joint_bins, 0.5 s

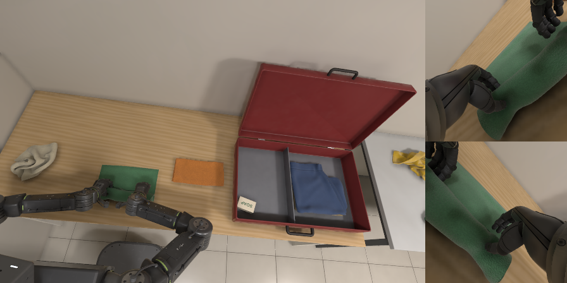R joints 43 39 -85 112 10 -71 79, 435 -87 818, -1 0 -100, 100 9 -1, 31, tips 12 16 104, 17 59 106, 3 59 105, -11 60 102, -23 62 92. L joints 47 37 -90 111 11 -72 82, 433 74 818, -2 0 -100, -99 10 2, 27, tips 12 -18 104, 17 -58 105, 3 -58 106, -11 -58 103, -24 -60 92. Torso joints 787. Base. Camera 181 -328 1965, 45 -7 -89, 7 -99 12

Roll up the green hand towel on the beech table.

110 131 124 133 54 131 155 135 128 127 128 128 130 128 128 130 128 128 130 128 128 129 128 114 132 119 133 57 128 157 129 129 131 128 128 125 128 128 125 128 128 126 128 128 126 128 128 128 128 128
